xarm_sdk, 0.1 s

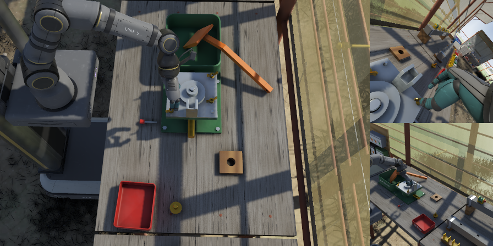R 486 -67 167, 1 0 -100, 8 -100 0, 16, tips 13 19 105, 13 59 106, 5 36 62. Base. Camera 531 -585 1224, -1 39 -92, 100 2 0
arm.set_servo_cartesian([485.9, -67.4, 166.8, 180.0, -0.3, 4.5])
arm.set_gripper_position(167)
arm.move_thumb(12.9, 19.2, 104.8)
arm.move_index(12.9, 59.1, 105.7)
arm.move_middle(5.4, 36.3, 61.9)
base.move(0.0, 0.0, 0.0)

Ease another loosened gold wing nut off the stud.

arm.set_servo_cartesian([470.4, -71.4, 124.4, 180.1, 0.2, 3.0])
arm.set_gripper_position(169)
arm.move_thumb(13.1, 19.0, 104.7)
arm.move_index(12.8, 58.8, 105.7)
arm.move_middle(5.4, 36.4, 62.4)
